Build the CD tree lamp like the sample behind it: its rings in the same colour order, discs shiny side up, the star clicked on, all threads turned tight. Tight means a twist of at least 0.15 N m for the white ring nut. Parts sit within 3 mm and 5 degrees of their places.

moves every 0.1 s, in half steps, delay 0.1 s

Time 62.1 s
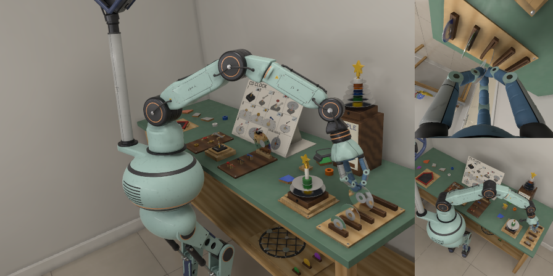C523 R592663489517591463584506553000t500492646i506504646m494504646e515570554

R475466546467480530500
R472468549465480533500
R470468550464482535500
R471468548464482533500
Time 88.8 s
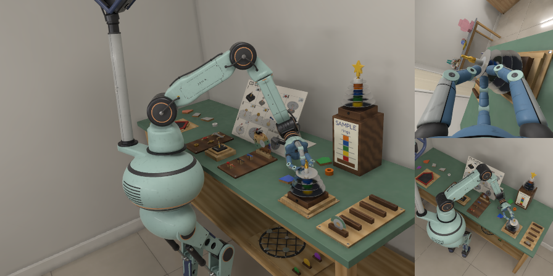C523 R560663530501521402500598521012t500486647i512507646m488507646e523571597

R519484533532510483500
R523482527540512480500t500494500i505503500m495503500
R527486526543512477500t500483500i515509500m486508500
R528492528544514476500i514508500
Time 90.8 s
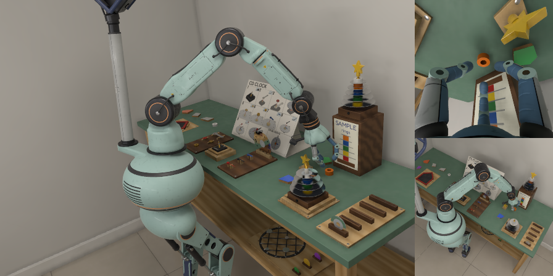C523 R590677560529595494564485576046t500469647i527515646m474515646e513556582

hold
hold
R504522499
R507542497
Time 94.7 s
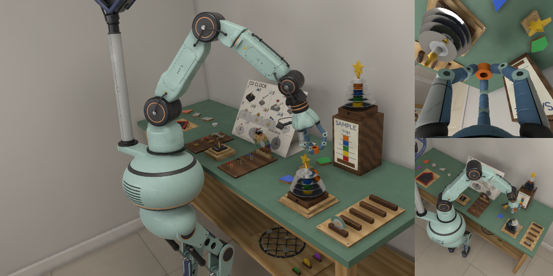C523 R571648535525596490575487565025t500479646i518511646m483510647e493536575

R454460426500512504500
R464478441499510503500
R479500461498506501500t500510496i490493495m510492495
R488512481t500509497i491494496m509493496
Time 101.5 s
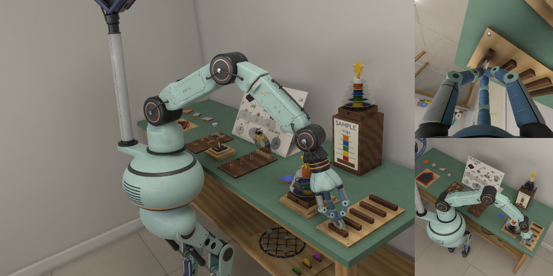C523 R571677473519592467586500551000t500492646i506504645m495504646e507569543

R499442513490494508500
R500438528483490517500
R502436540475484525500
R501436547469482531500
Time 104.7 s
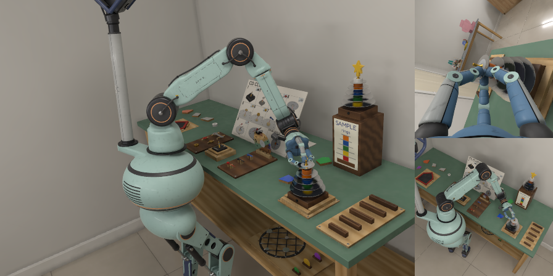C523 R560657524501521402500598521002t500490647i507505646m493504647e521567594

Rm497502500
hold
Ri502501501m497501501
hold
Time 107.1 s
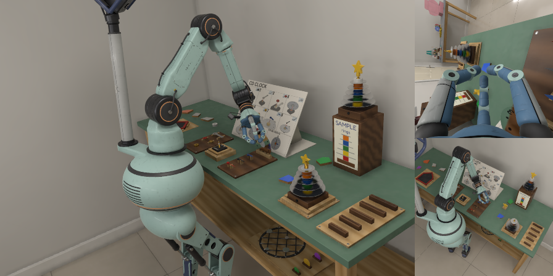C523 R524657592512555418505583556012t500485647i512507646m488507647e489542628

R447504613524486501500
R450504614525486503500
R451506613525484503500
R452508615525484503500
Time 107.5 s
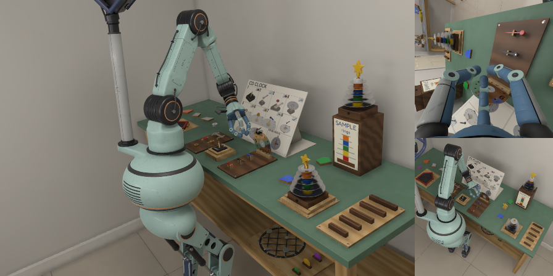C523 R514658614519567428498573568012t500485647i512507646m488507647e479538632

R454508614524484506500
R457508617524484508500
R459510616524484508500
R462510618524486508500
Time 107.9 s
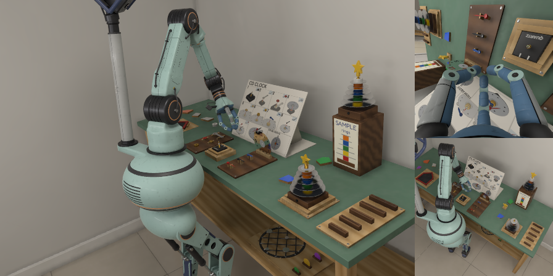C523 R504660639525579444487560579012t500485647i512507646m488507647e469535636

R463512620524490508500
R464514619525492510500
R468514617524492512500
R471514618524494512500
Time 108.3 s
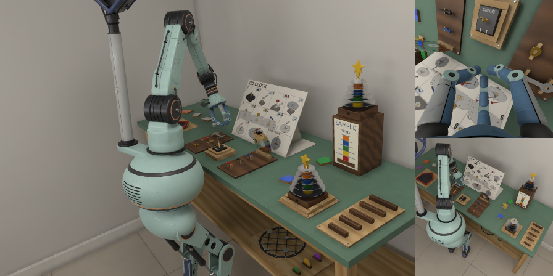C523 R495663668522590462476543587012t500485647i512507646m488507647e464538642

R471516620523498510500t500494500i505503501m494503500
R476518621521500511500t500484500i514508501m485509500
R478518622522500513500i514508500
R481520619524502512500
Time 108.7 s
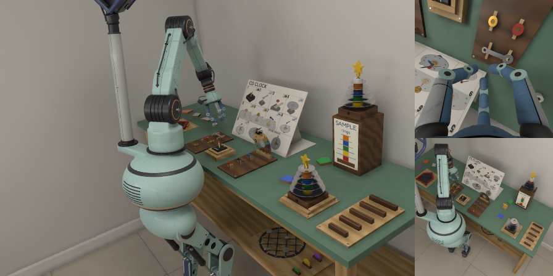C523 R490666691516595474473529592030t500476647i520511647m480511647e463543649

R482520620524504512500
R483522622522506513500
R486522619522506513500
R489524609521506511500
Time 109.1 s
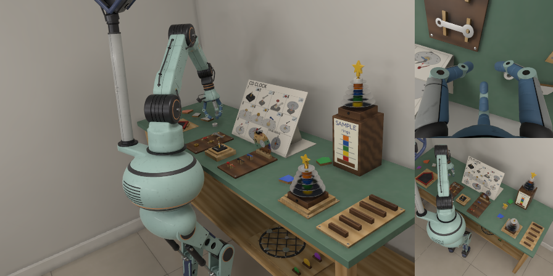C523 R485671717507599489475512596045t500469647i527516646m473516647e464552658

R491528593519506510500
R493536560511504506500
R498538529508502503500
R502524510
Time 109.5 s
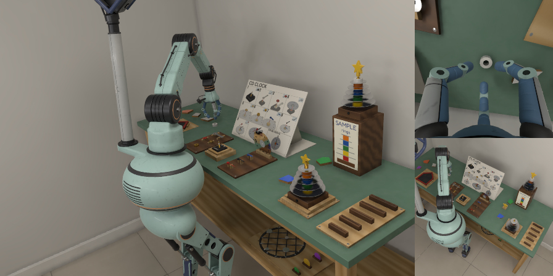C523 R483677734500600498478502597046t500469647i527516646m473516647e465563666

R503508501
hold
hold
R498522501
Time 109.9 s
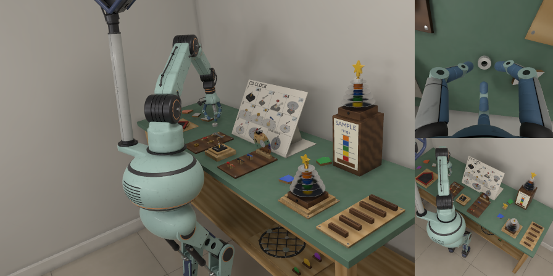C523 R483680734500600500478500598046t500469647i527516646m473516647e465565667

R496542500498498501500
R497548499
R500540500
R500524500
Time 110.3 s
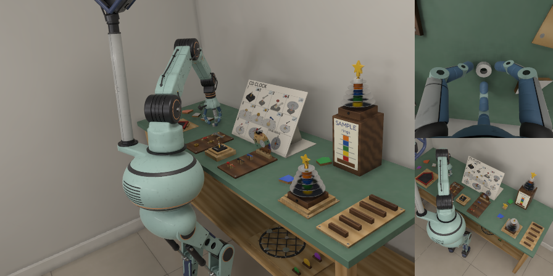C523 R483689734500600499477501597046t500469647i527516646m473516647e466571670

hold
Rt500506499i496498500m504498500
Rt500505500
Rt500505500
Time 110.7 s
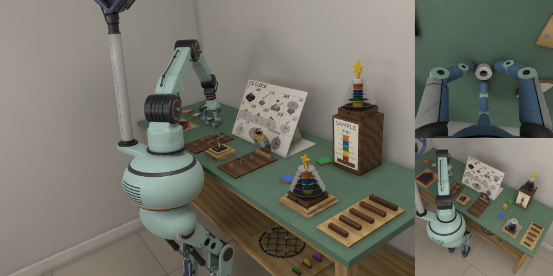C523 R483689735500600500477500597043t500472646i526515646m474515646e466571670

Rt500504500i496498500m504498500
Rt500505500m504498500
Rt500505500i497498500m504498500
Rt500505500i497498500m504498500
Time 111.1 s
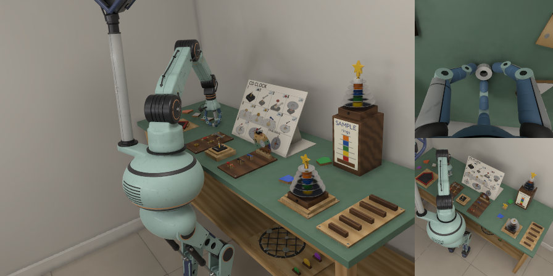C523 R483689735500600500477500597033t500477647i522513646m478513646e466571670

Rt500505500i497498500m504498500
Rt500505500i497498500m504497500
Rt500501500i499500500m501499500
Rt500505497i494497497m506496497
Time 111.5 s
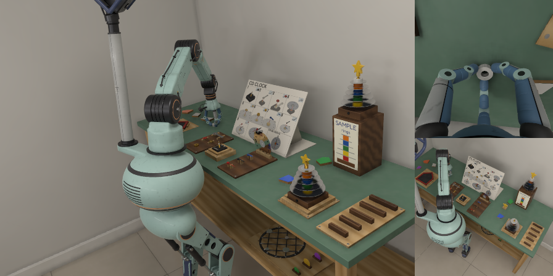C523 R483689734500600499477501597028t500480647i521512647m481512647e466571670

Rt500509495i489494494m511493494
Rt500512494i487492493m513492493
Ri488493495
Rt500510496
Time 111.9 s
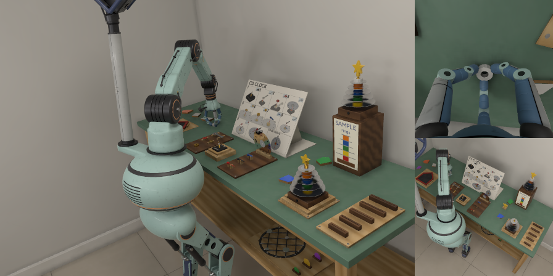C523 R483689735500600499477501597025t500481646i519511645m482511646e466571670

hold
hold
R500482496
R504460488500498500500
R516448457500496500500
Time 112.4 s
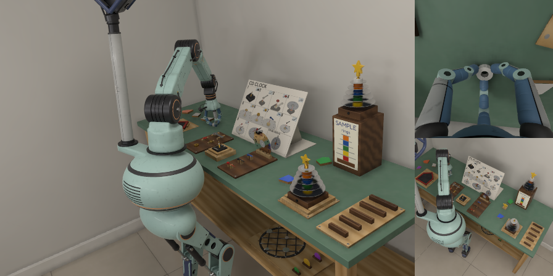C523 R483686734500600499477501597025t500481646i519511646m482511646e466567669

R527452425498492501500
R537456402496490501500
R541462390496488501500
R543464385496488501500
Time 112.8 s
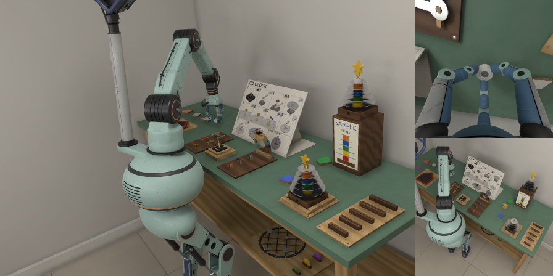C523 R489677717500600499471501596025t500481646i519511646m482511646e469552656

R543464385496488500500
R543466385496490500500i488492494
R543468385496492501500
R543468383496494501500
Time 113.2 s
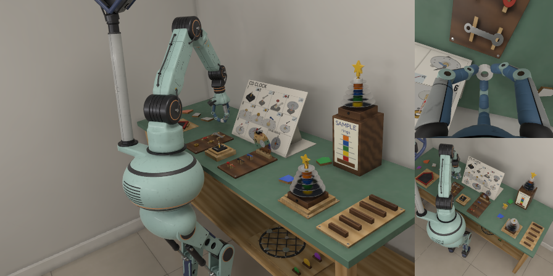C523 R497670695500600498464502593025t500481646i519511646m482511646e471543645

R543468385496496501500
R545470382496498501500
R543472383
R543472383496500501500
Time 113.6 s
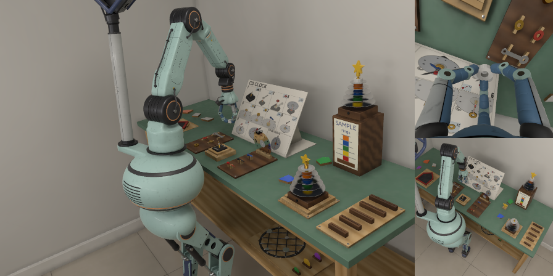C523 R507663670498600497461503592025t500481646i519511646m482511646e472533629

R545472382
R545474382496504501500
R545474382
R546476379498506501500
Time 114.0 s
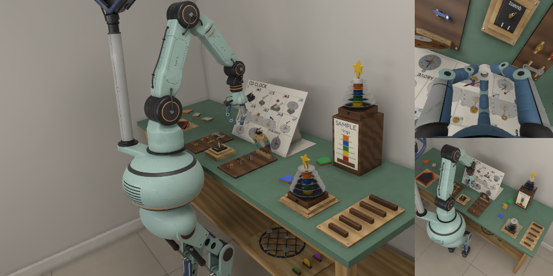C523 R516657644497600496462503592025t500481646i519511646m482511646e471528616

R546476379498506501500
R546476381498508501500
R546476379
R546480379498506501500
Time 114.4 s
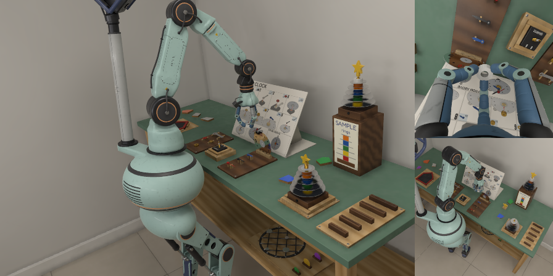C523 R526651616496600496467502594025t500481646i519511646m482511646e471525605

R546480379498506501500
R546480379499504498500
R546482379499504498500
R545482378
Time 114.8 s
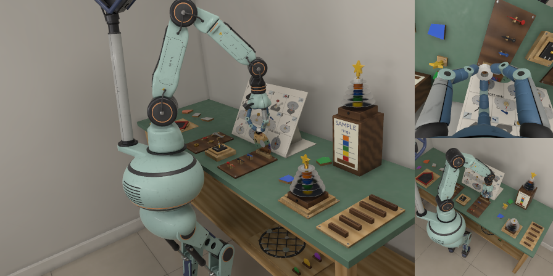C523 R536647590496600498470501595025t500481646i519511646m482511646e476526597

R546484379
R547484377499500498500
R545486378501498497500
R545486378499496498500
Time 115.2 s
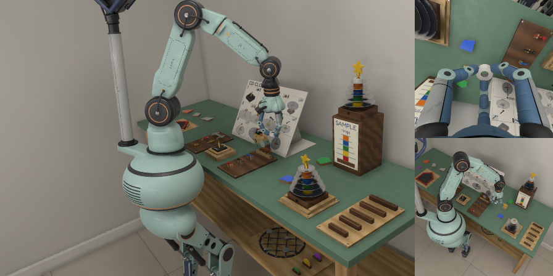C523 R545643564497600499470500595025t500481646i519511646m482511646e483529587

R545488378499494498500
R544490380499492498500
R544492380501492497500
R541492390500492496500
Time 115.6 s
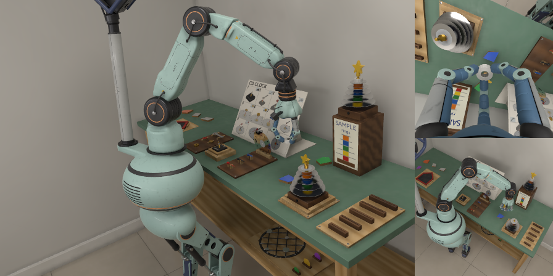C523 R554641541498600499466500594025t500481646i519511646m482511646e490534578

R535496403499492496500
R523508433
R513520463499498498500
R507516484499498498500
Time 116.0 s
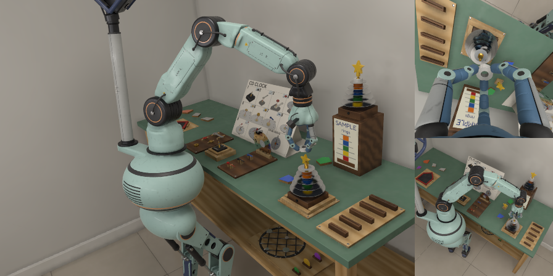C523 R562641520500600500461500592025t500481646i519511646m482511646e498543564

hold
hold
R499500503
R498504501
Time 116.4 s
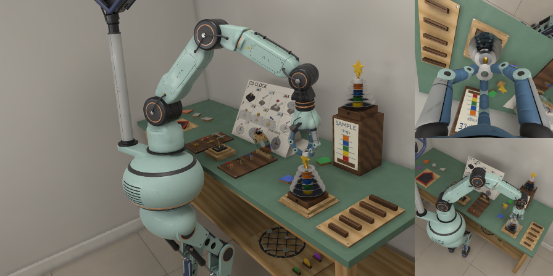C523 R562643519500600500461500592025t500481646i519511646m482511646e498544564

R498520501
R496536501
R496542501
R498540501
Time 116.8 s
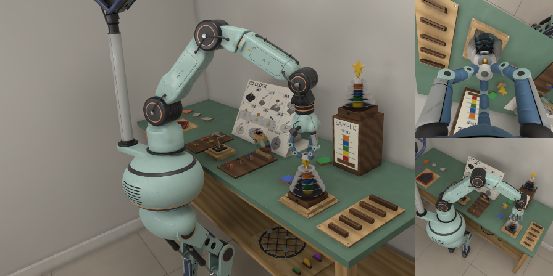C523 R562647519500600500461500592025t500481646i519511646m482511646e499545564

R500534500
R500526500500502500500
R498516501500508500500
R500506500500518500500i488492494m511493495
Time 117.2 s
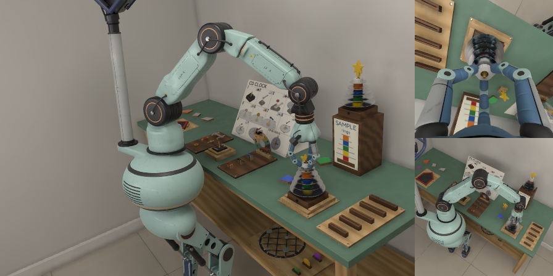C523 R561655519500600500462500592025t500480646i520510646m483510645e501547562

R498502501500538500500
R498502501500558500500
R498502501500582500500
R498502501500602500500
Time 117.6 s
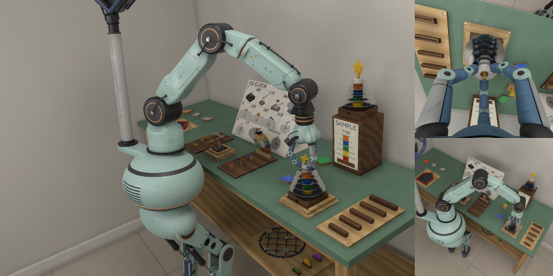C523 R561655519500600499487501599025t500480646i520510645m483511646e501547562

R498502501500610500500
R498502501499612498500
R498504501499612498500
R496502501502612499500
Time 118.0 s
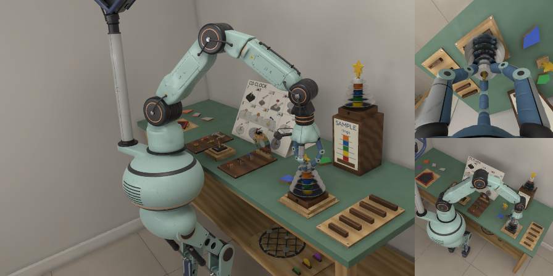C523 R561655518500600499561501579025t500480646i520510645m483511646e501547562

R496502501502614499500
R498504501500614500500
R499502503500610500500
R497502503499610498500
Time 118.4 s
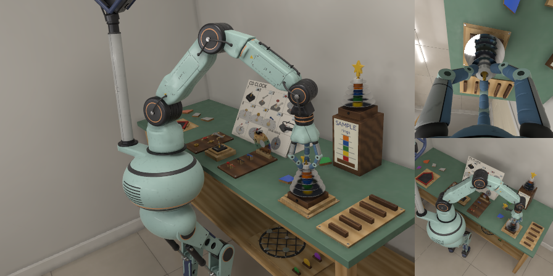C523 R561655518500600499600500497025t500480646i519510645m482511646e501547562

R497502503499612498500
R499502503501614497500
R499504503502612499500
R499502503500612500500i488493495m511491495
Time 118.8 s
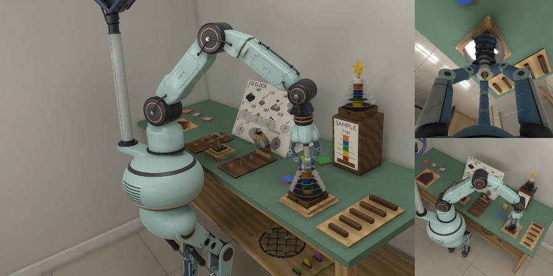C523 R561655519500600499573499431025t500481646i519511645m482511646e501547562

R500502504500612500500
R501502504499612498500
R501502502499610498500
R501502502499614498500
